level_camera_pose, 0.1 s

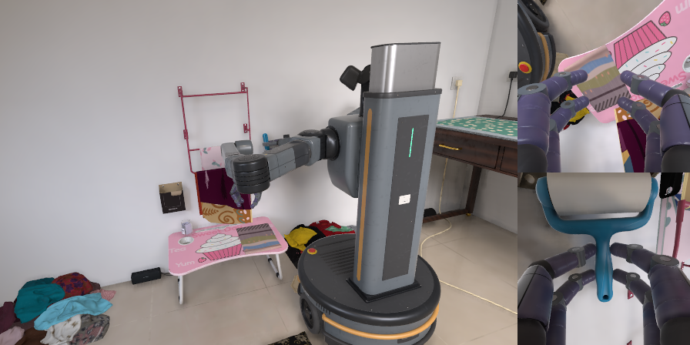R 33 392 1618, -75 19 63, -65 -2 -76, 18, tips 22 -19 174, 22 18 174, -22 21 175, -22 -21 175. L -85 575 1274, -2 100 5, -96 -3 27, 46, tips 22 32 176, 22 -33 176, -22 -32 176, -22 32 176. Camera 1102, -2 32 95, 100 5 0
R508598654425519563435498424018t500500500i500500500m500500500r500500500 L479644568498600505404497527046t500500500i500500500m500500500r500500500

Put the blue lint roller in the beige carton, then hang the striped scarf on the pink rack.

R508601656425519563435497424003t500518492i500475488m500469486r500531485 L480647569498600504407497536035t500497499i500505499m500504499r500495499
